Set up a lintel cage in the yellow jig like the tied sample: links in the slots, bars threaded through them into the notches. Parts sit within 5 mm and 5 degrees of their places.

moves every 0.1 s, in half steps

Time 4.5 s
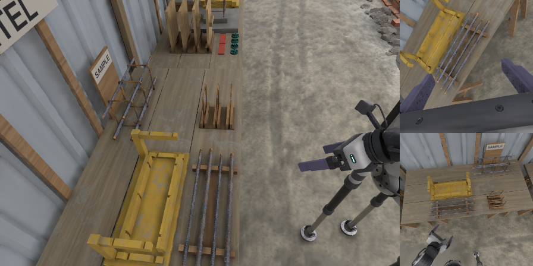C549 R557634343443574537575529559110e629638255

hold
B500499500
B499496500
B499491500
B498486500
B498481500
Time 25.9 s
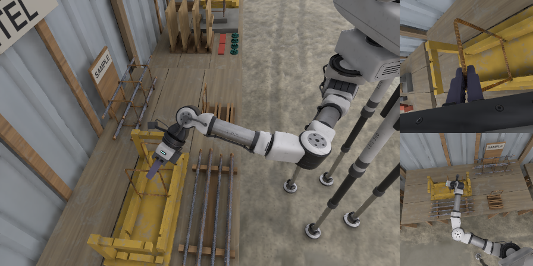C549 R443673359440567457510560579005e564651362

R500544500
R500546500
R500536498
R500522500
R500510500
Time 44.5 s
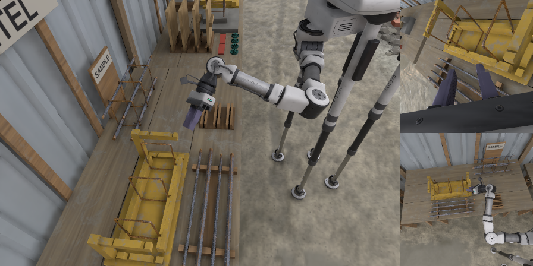C549 R473665403453559434451545575032e584659418

hold
hold
hold
hold
Re501488498
Re512458499
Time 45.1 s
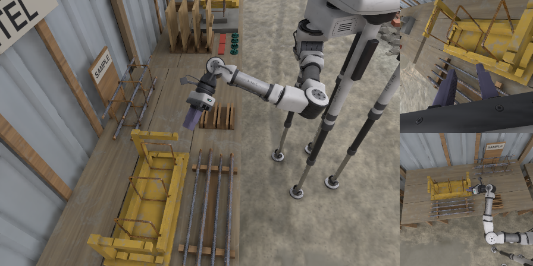C549 R473666403453559434451545575032e584658418

R500498500e518434498
Re519426501
Re518418506
Re515424511
Re512426514
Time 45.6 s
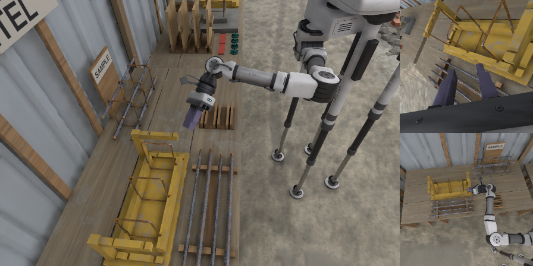C549 R473666403453559434451545575032e588639419

Re509424518
Re505430521
hold
R500500500
hold
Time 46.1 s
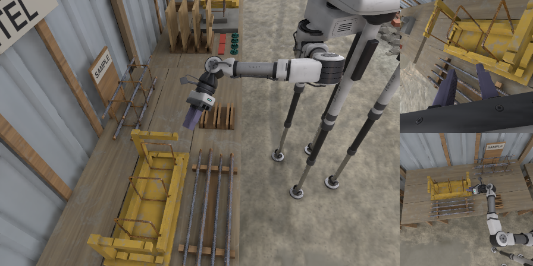C549 R473666403453559434451545575032e589627423

hold
hold
R506500499500496502500
R512500499503490505500e502516493
R522502499505480511500e503530489
R530504497508472515500e503530489
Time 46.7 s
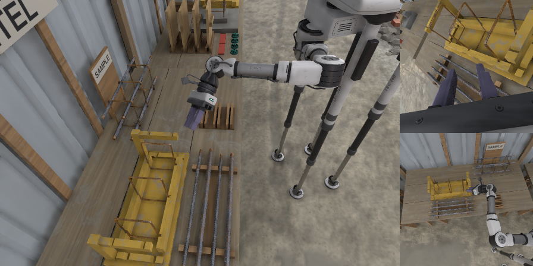C549 R476666403456558432444541572032e590630422

R534506498508468517500e502518493
R537508499510466516500e501508498
R536516503510466516500
R534522506510466516500
R532528511508466517500e495510497
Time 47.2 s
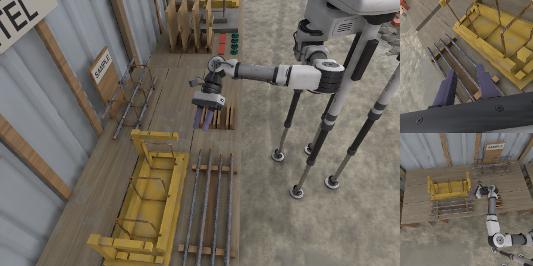C549 R485669403468559426420526554032e590634420

R531538515508466517500e491510498
R527554524508468517500e485520498
R523574535510470514500
R517588543510472514500
R512598549507474513500e461544501
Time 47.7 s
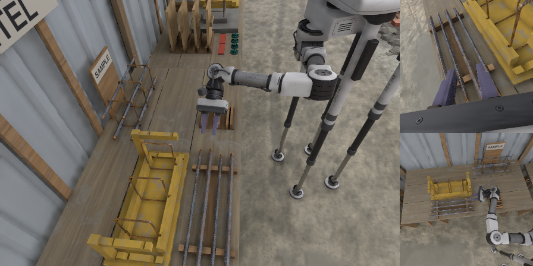C549 R492684410481562424405510531032e586641420

R507598552507476511500e453520510
R506592548507478511500e455510511
R507570535504482509500e464502511
R506548523503488505500e472492511
R503522512e483490508
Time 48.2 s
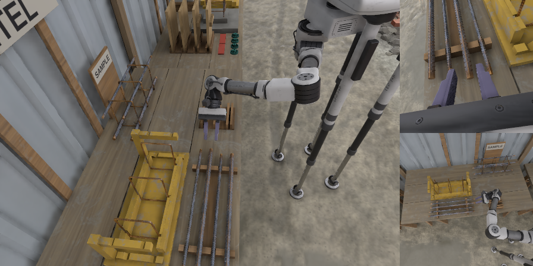C549 R493705421489564424401501514032e576644422

R499506504
hold
R500500500
hold
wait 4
R498504484
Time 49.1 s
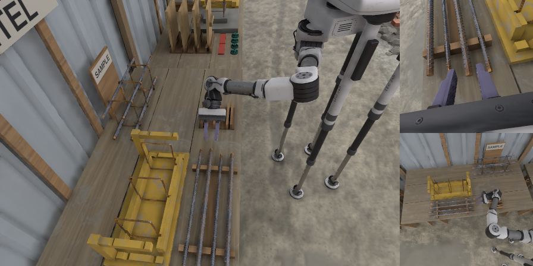C549 R493706421490564424401500514032e575643422

R498508467
R496514441
R491518422500500502500
R489522406
R488524402
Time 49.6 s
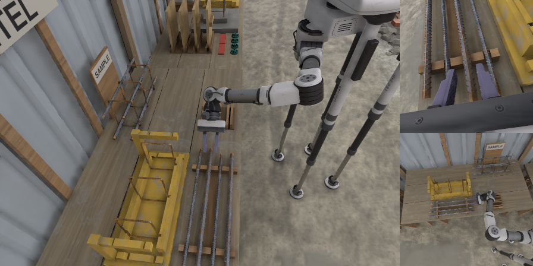C549 R491710405489564424401500514032e579645421

R488530402500500500500
R489538408
R491540424
R494536442
R495526462
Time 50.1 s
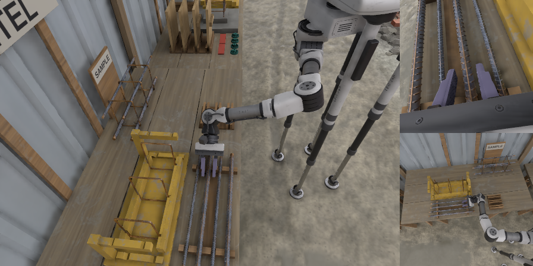C549 R489719384490565424401500513032e580652420

R497518478
R498510490
hold
hold
R500500500500500500468
hold
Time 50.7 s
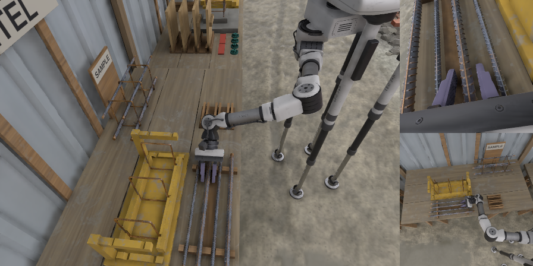C549 R488721381489564424401500513032e580654420

hold
hold
hold
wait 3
R502484501
R503464505498500500500
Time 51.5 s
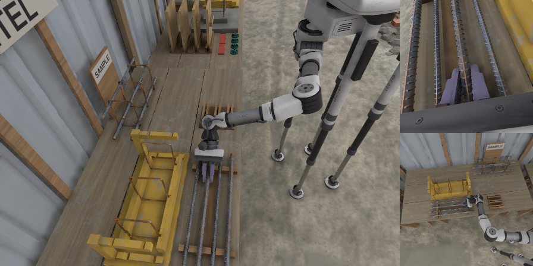C549 R488721381489564424401500514017e580653420

R502436516494500501500
R503422528490500502500
R502428551488500501500e498452507
R505450571490500500500
R504474592
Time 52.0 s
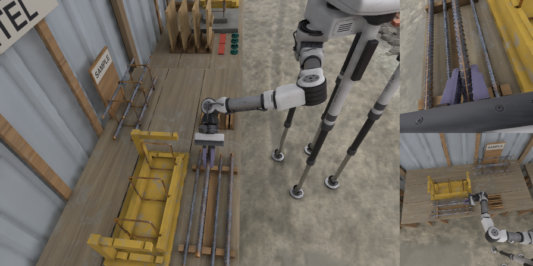C549 R489707391490563423401500513017e581644420

R506488606
R504494614
R501494613
R501496613e453496518
R499496614e447474526
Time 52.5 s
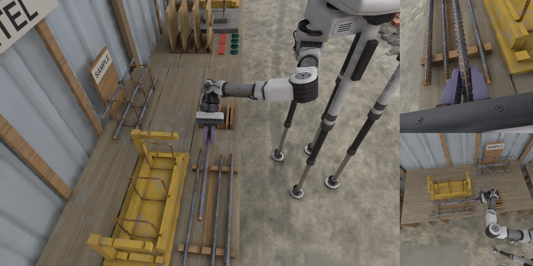C549 R491706419490563423401500513017e573643423

R498496616e436468534
R497496614e429462545
R496496614e426468549
R493492613495502503500e426462558
R492494615e424480560
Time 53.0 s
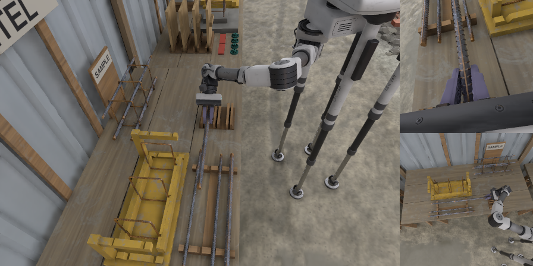C549 R491706448490563423401500513017e556635434

R489494614e422480569
R487496614e422482577
R484494611e426484582
R476496609e428486590
R462496604e431494594
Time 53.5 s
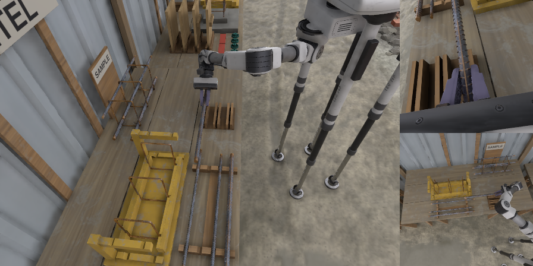C549 R487706477490563423401500512017e538632453

R440496589e439506587
R420498569e446508590
R404500545e454502590
R395498524e462508580
R393496508
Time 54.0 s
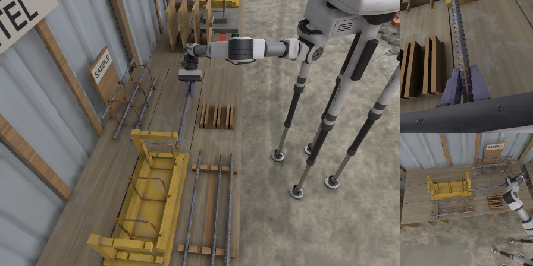C549 R466706493490563423401500513017e525634474

R399498498
R423498497
R448496497
R474494496
hold
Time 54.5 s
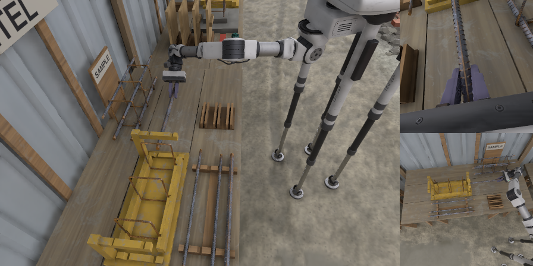C549 R449707494489563423401500513017e521640484

hold
R501494498492500502500
hold
R500494498492500500500
R498496484
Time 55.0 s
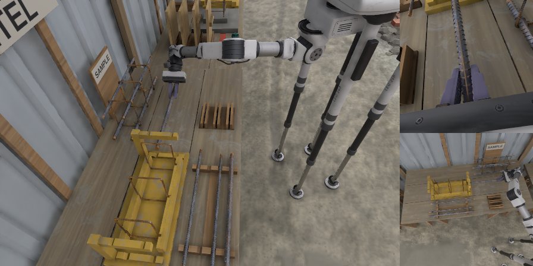C549 R448707493489562422401500513017e520640484

R497500462
R493506430492500502500
R489510406
R487510392
R487508388
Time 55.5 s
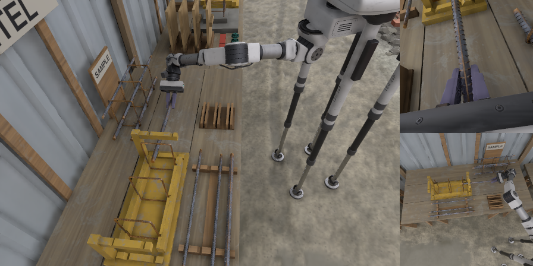C549 R446710475488561422401500514017e523641475

R486506386
R484504386
R484504386
R484502386
R485502388
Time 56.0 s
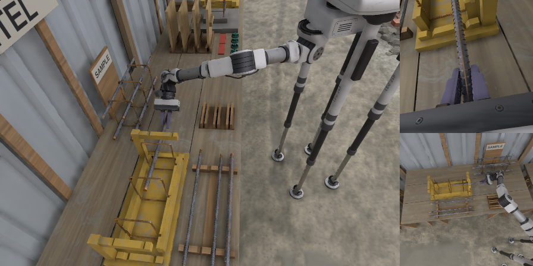C549 R441713445489562422401500514017e528644464

R485500397
R486500421
R491498449
R496496476
hold
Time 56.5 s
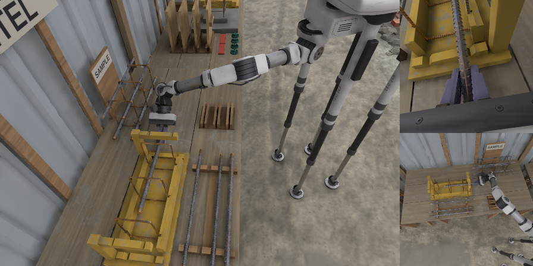C549 R438715427489561422401499514017e529648460

hold
hold
hold
hold
R500492500
R500490500
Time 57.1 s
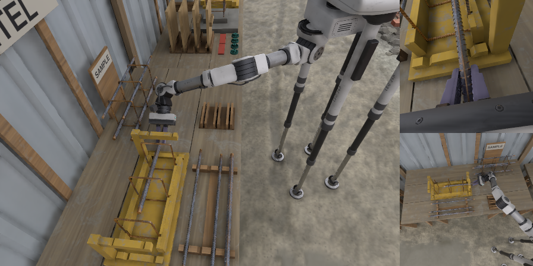C549 R438715427489561422401499514017e529648460

hold
hold
hold
R492500494
R484508487
R484516487496500499500
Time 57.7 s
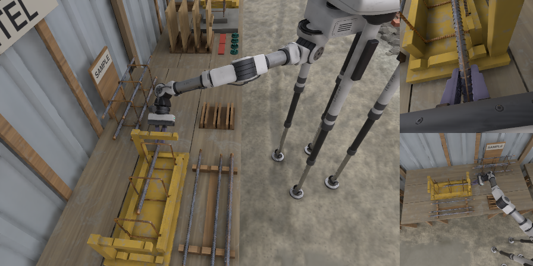C549 R436715426489561422401499514017e528650462

R492518492498500500500
R495516497498498500500
R500514498498498500500
R499508502
R500504500502502500514
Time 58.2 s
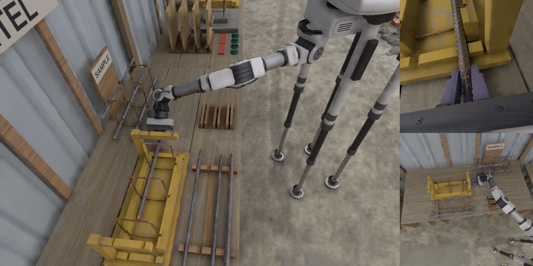C549 R435720425490563423401500513017e527654464

hold
hold
hold
hold
hold
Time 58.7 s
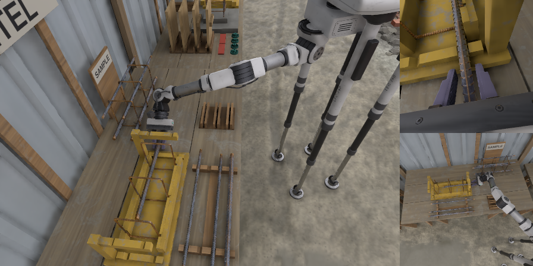C549 R435720425489564424401500514031e527654463

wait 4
R500504500
hold
hold
hold
R501500514
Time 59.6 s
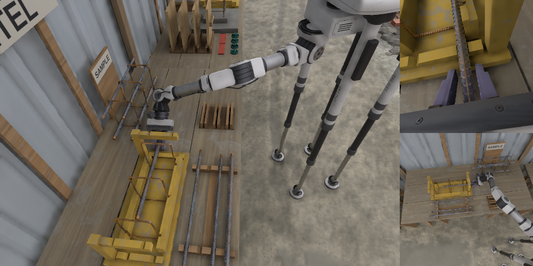C549 R435721425490564424401500513031e527654463

R503498530
R505498554
R508496572
R509494586500498500500
R511492592
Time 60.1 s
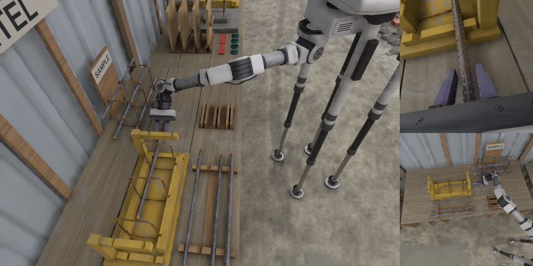C549 R437720442490564424401500513031e526651465

R511494592
R510494582
R507496562
R506498540
R503500520
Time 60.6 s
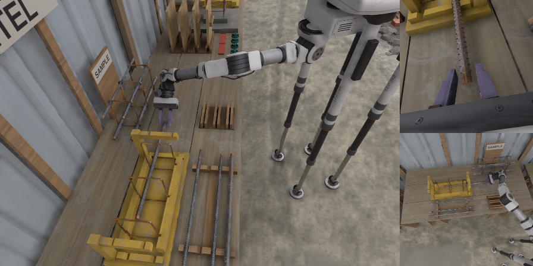C549 R439719458490564424401500513031e524649471

hold
R500500500
hold
R500500500500500500470
hold
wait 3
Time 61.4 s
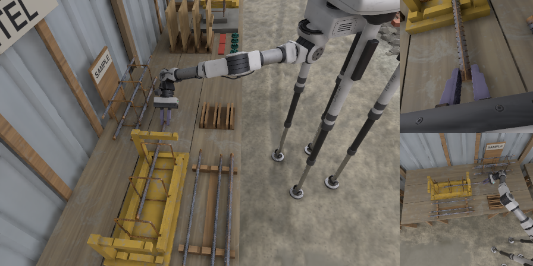C549 R439719459490564424401500513017e523649471

hold
R499500496
R498500484
R498500466
R494500444
